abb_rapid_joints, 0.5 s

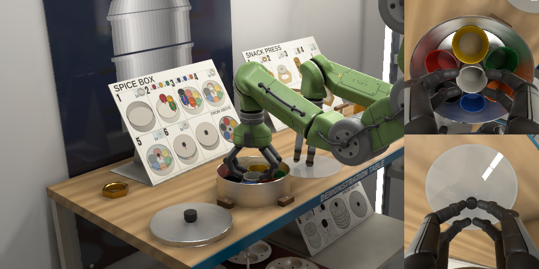R joints -20 -6 42 73 137 127 30, 498 -38 23, 11 8 -99, -58 82 0, 16, tips 18 -16 146, 18 17 146, -18 8 143, -18 -8 143. L joints -2 -8 47 72 122 145 150, 491 182 40, 1 0 -100, -90 -43 -1, 42, tips 19 29 131, 18 -28 131, -18 -27 131, -18 28 131. Torso joints 741. Base. Camera -314 1084 562, 70 -64 -31, -69 -72 -6
T_ROB_R: MoveAbsJ [-19.7,-5.9,42.3,73.0,137.2,126.8,30.2], vmax, fine, tool0;
T_ROB_R: g_MoveTo 16.2;
T_ROB_R: Set_thumb [18.4,-15.6,146.0];
T_ROB_R: Set_index [18.4,16.6,145.8];
T_ROB_R: Set_middle [-18.4,8.0,143.1];
T_ROB_R: Set_ring [-18.4,-8.3,142.9];
T_ROB_L: MoveAbsJ [-2.3,-7.9,47.2,72.4,121.9,145.0,150.0], vmax, fine, tool0;
T_ROB_L: g_MoveTo 41.6;
T_ROB_L: Set_thumb [18.8,29.4,130.8];
T_ROB_L: Set_index [18.4,-28.2,131.0];
T_ROB_L: Set_middle [-18.4,-27.2,130.9];
T_ROB_L: Set_ring [-18.4,28.0,130.9];
Set_torso [740.8];
Set_base [0.0,0.0,0.0];

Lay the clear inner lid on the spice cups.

T_ROB_R: g_MoveTo 0.4;
T_ROB_R: Set_thumb [18.4,7.0,134.7];
T_ROB_R: Set_index [18.4,-15.7,129.6];
T_ROB_R: Set_middle [-18.4,-14.7,130.6];
T_ROB_R: Set_ring [-18.4,13.7,130.9];
T_ROB_L: MoveAbsJ [-2.3,-7.9,47.2,72.6,122.0,144.9,150.0], vmax, fine, tool0;
T_ROB_L: g_MoveTo 46.8;
T_ROB_L: Set_thumb [18.9,32.6,131.0];
T_ROB_L: Set_index [18.4,-31.3,131.3];
T_ROB_L: Set_middle [-18.4,-30.3,131.2];
T_ROB_L: Set_ring [-18.4,31.1,131.2];
Set_base [-0.1,0.0,0.0];
